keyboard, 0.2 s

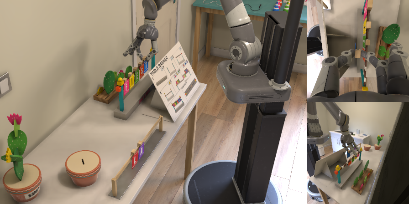R -41 930 1810, -14 97 -22, -90 -3 44, 10, tips 0 -18 175, 30 103 173, 0 15 177, -30 98 175. Base. Camera 2001, 0 56 83, 100 -1 0

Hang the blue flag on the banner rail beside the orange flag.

> d7 f12 w53 x10
